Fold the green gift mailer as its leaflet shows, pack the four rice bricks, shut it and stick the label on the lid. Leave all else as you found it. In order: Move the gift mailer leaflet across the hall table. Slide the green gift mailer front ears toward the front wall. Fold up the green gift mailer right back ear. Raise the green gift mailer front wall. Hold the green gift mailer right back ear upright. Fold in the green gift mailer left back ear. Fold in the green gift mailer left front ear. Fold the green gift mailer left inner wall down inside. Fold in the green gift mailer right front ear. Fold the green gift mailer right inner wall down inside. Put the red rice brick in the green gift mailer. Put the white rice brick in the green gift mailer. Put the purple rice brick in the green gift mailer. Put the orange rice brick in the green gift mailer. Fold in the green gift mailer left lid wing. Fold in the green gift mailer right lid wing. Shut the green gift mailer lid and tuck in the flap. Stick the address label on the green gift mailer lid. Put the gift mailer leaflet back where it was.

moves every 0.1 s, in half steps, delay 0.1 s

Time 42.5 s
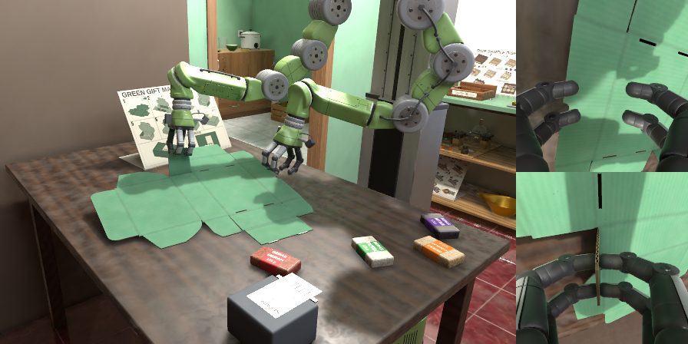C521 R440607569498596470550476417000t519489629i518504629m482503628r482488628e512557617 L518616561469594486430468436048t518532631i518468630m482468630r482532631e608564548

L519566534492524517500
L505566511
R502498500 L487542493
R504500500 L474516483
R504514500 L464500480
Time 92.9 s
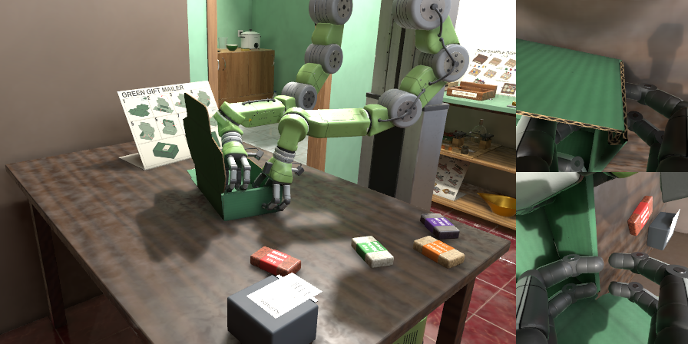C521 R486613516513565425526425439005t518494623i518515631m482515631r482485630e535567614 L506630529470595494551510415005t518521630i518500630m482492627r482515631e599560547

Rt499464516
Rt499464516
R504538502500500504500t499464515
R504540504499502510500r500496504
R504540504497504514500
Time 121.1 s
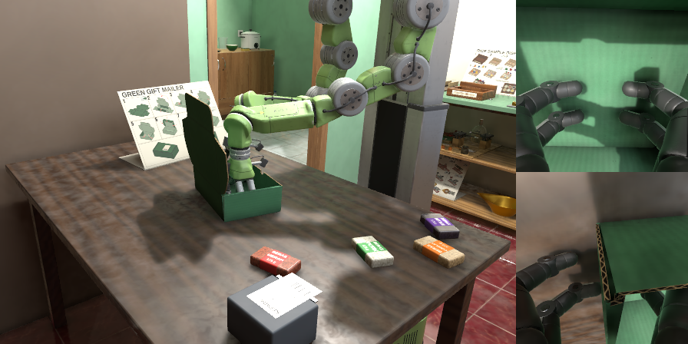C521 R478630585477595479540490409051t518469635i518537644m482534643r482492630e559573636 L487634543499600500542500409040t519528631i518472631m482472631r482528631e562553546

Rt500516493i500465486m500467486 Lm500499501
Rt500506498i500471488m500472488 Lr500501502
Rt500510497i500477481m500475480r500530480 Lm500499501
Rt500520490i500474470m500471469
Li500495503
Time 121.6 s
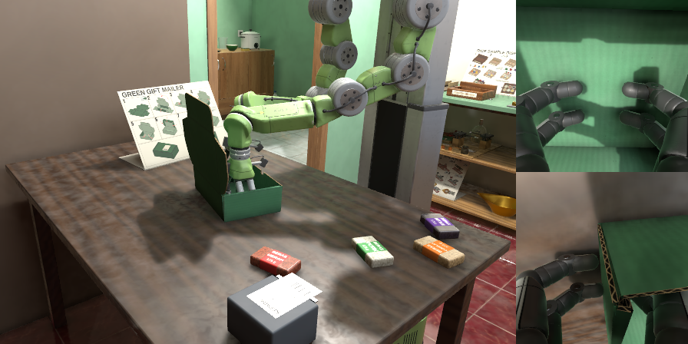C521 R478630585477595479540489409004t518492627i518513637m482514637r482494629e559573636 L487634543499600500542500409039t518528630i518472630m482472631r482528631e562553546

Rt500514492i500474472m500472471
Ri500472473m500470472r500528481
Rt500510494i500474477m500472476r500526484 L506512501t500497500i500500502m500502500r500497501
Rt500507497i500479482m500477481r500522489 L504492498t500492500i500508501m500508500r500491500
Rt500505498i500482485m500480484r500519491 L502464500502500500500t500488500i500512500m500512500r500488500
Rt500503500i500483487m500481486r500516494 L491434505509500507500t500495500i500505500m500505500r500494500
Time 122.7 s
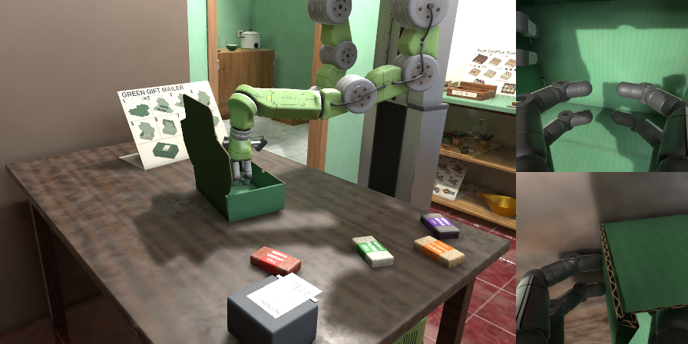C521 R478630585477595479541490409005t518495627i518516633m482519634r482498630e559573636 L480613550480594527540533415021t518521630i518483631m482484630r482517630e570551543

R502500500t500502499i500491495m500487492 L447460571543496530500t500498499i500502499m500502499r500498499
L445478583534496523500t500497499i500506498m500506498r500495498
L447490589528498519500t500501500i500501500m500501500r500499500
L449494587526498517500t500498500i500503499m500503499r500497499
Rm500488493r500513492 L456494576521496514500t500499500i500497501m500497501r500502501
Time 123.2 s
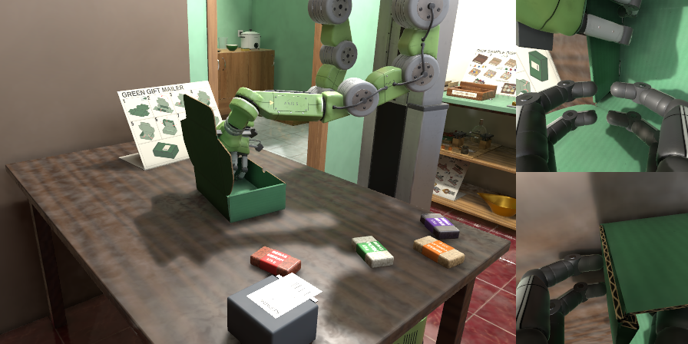C521 R478630585477595479541490409005t518495627i518516633m482519634r482498630e559573636 L467605567460576552532564430012t518516630i518488629m482488629r482513629e568552544

L466496561517496512500t500499500r500502501
Rt500502498 L482498534
L495500514
hold
Ri500491496m500488494
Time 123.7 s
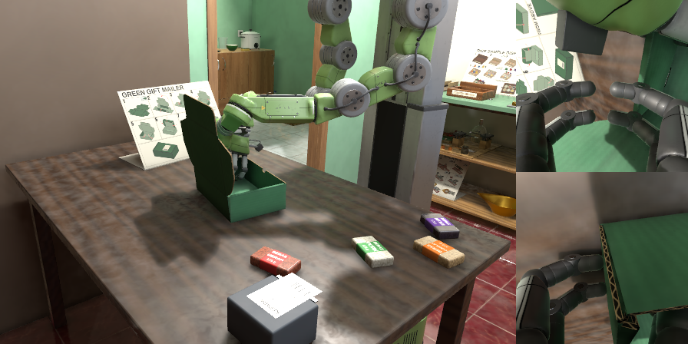C521 R478630585477595479541490409005t518495627i518516633m482519634r482498630e559573636 L459604580454566559528574439014t518515630i518485630m482485630r482515630e564553547

hold
hold
R502498500t500503498 L502498498
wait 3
L501516490500494500500
L500532480500488500500
L504538480500490500500
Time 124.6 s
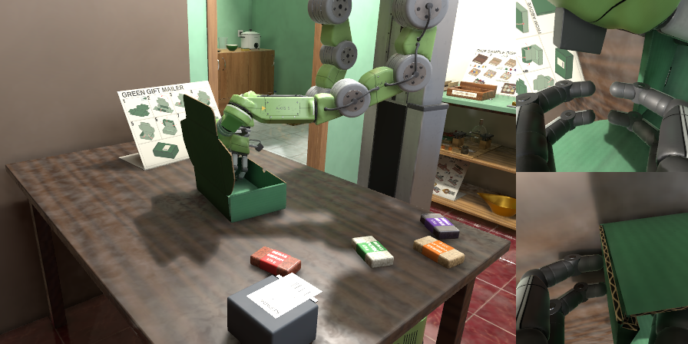C521 R478630585477595479541490409005t518495627i518516633m482519634r482498630e559573636 L459607579453566558530574440014t518515630i518485630m482485630r482515630e565554546

L503530488
L507532493500498500500
L507536495t500504503
R502496500i500491495 L508538497t500506505
L508540497t500509507
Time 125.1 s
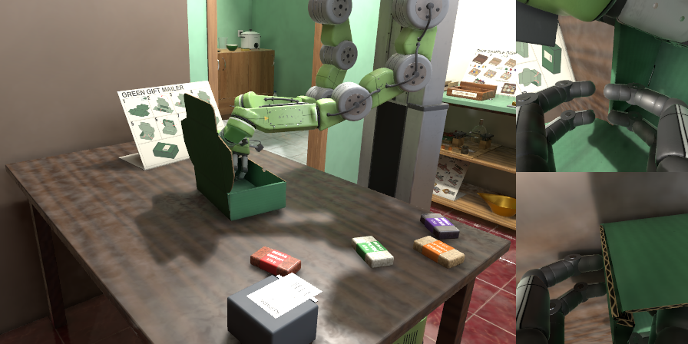C521 R478631585477595479540490409005t518495627i518517633m482519634r482498630e559573636 L459613576450566556532574441006t518507624i518485630m482485630r482515630e565556546

L508536499t500513510
Lt500516512r500504503
Lt500518514r500506504
L506528503t500521515r500506505
Lt500523516r500507505
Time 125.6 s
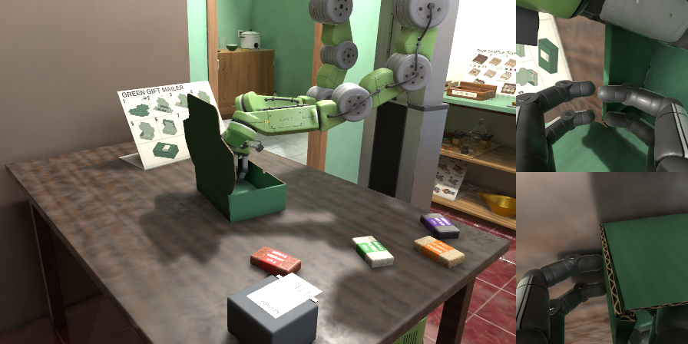C521 R478631585477595479540490409005t518495627i518517633m482519634r482498630e559573636 L459614575450566556532575441002t518503620i518485630m482485630r482511628e565556545

Lt500526517r500508506
R500500500 Lt500528517r500508506
Lt500530517r500509505
Lt500532516r500509505
R498498500 Lt500533516
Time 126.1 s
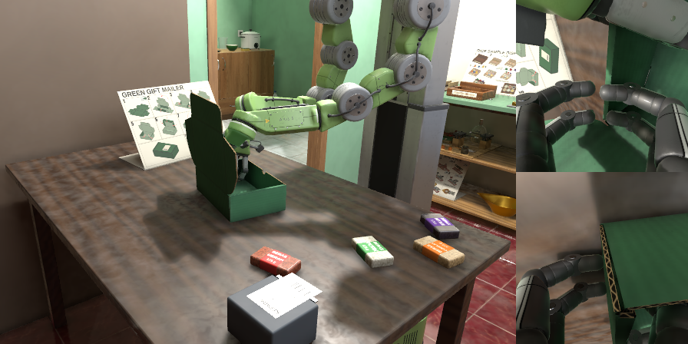C521 R478631585477595479540490409005t518495627i518517633m482519634r482498631e559573636 L459614575450566556532575441004t518505622i518485630m482485630r482514629e565556545

Rt500502498i500492495m500490494r500511492 L504532500t500537516i500498500m500498500r500509505
Rt500501499i500497498m500496498r500505497 L506514501t500542514i500493500m500493500r500515504
Rt500499500i500501500m500501500r500499500 L506488501498504500500t500546512i500487500m500488500r500522503
Ri500501500m500501500 L515472489494504497500t499548507i500483502m500484502r500527501
Rt500498500i500502500m500502500r500498500 L528454477490504495500t499538506i500482510m500482510r500517507
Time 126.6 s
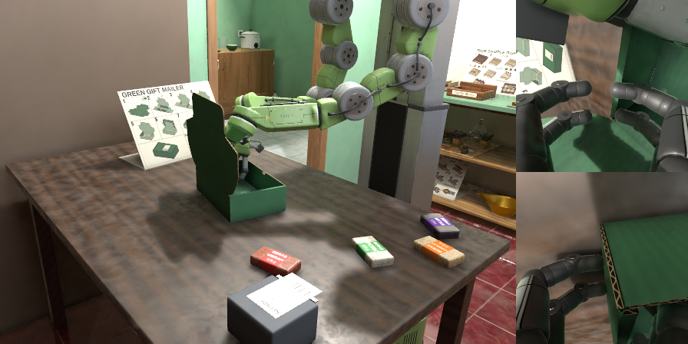C521 R478631585477595479540490409006t518495627i518517633m482520635r482498631e559573636 L459611575451567556533574441031t519527632i518479630m482479630r482527634e565555546

Rt500497500i500502500m500502500r500497500 L551446453481506490500t500503510i500485515m500484515r500508512
R506494503t500495500i500504499m500504499r500494500 L577464429472506483500i500482513m500481513r500506511
R504476500504498498500t500488503i500508498m500507497r500484500 L589480412464506478500t501494508i500482507m500482507r500511507
R496452496509496495500t500483504i500512498m500510497r500478500 L588486406462504474500t500505503i500481503m500481503r500515503
R491430489513494493500t500480505i500515504m500513504r500477501 L584490406461504470500t500513501i500481501m500481501r500518501
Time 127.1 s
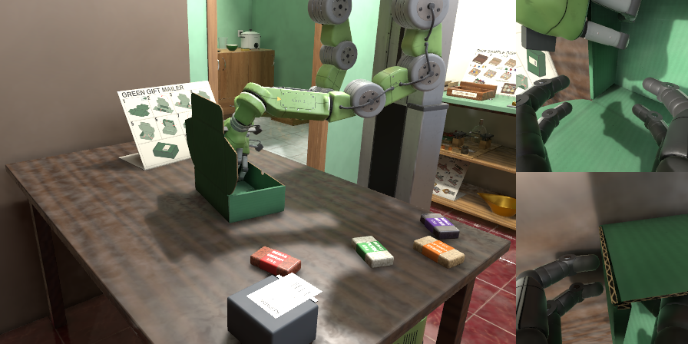C521 R478629585478595480541490409017t518488628i518522633m482525634r482491630e559573636 L474603561461581544538558427086t518554646i518452646m482452646r482549646e575553544

R487418487517494492500t500482507i500516512m500515512r500478508 L580492407459504468500t500512499
R489420487517494490500t500483512i500514513m500512512r500480515 L568492420463504468500
R491430491515494491500t500484513i500513509m500513509r500487512 L555494435469504473500
R495448512511496493500i500507504m500507504r500490508 L538498443478510482500
R496464538507498493500i500502502m500503502r500496503 L524500442487518491500
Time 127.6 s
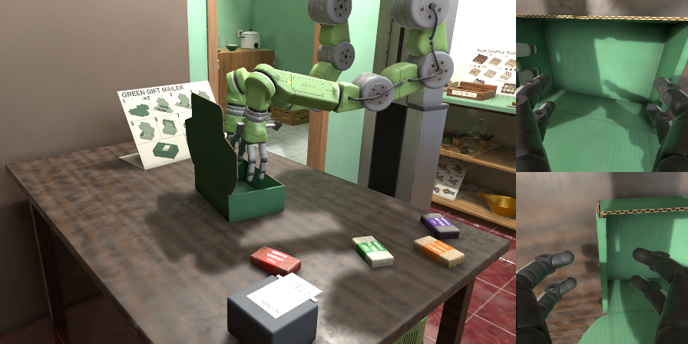C521 R475611582485598491545499411069t518459642i518544645m482545645r482458644e548568629 L492602540484597517545523414118t518567646i518433647m482433647r482567647e578548544

R495468566505500492500m500498501 L520500426492528497500
R494464582505500492500 L523502408492538497500
R494466580505500492500 L527504392492542497500
R495472566 L528504386492544499500
R496482540502500496500 L528506382492546499500
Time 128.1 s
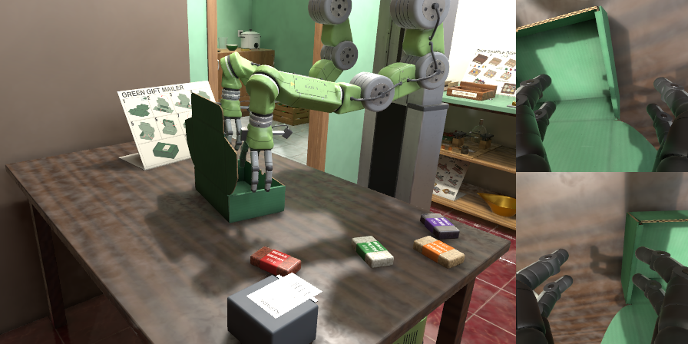C521 R474602598491599495546500411076t518454646i518547647m482546647r482454646e546564631 L498603519492599512522513403119t519568646i518433647m482433647r482567647e576548538

R500492516 L528504384490546499500
L528504384490546499500
L528504384490546499500
L528504384490546499500
L528504384488546499500
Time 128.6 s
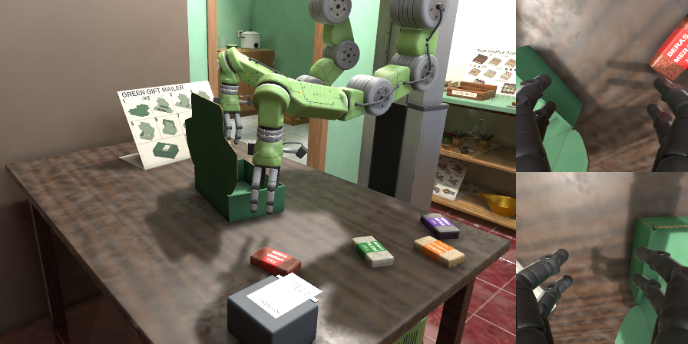C521 R473599603492600496546500411076t518454646i518546647m482546647r482454646e546563631 L506604489497600508481508402119t519568646i518433647m482433647r482567647e572548527

L528502386488544499500
L525502392490542499500
L521502408492536499500
L517502429492530499500
L510500459494518499500
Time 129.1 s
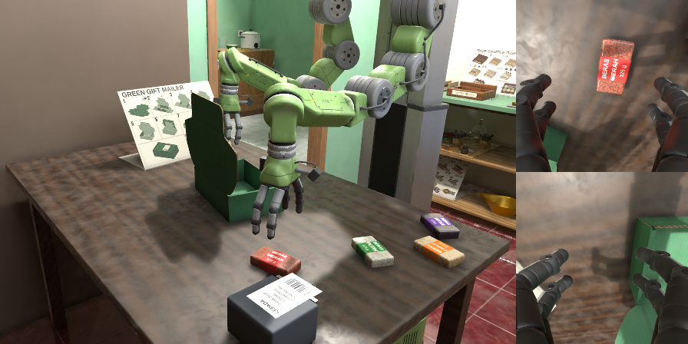C521 R473599603492600496546500411076t518454646i518546647m482546647r482454646e546563631 L512606461500600503446502416119t519568646i518433647m482433647r482567647e568546513

hold
hold
hold
hold
hold
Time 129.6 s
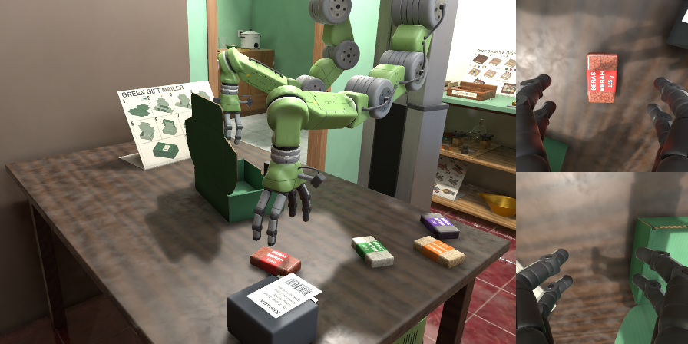C521 R473599603492600496546500411076t518454646i518546647m482546647r482454646e546563631 L513606456500600500440501420119t519568646i518433647m482433647r482567647e567546510

hold
L500496502
hold
hold
hold
L497522506t500493501i500503500m500503500r500496500
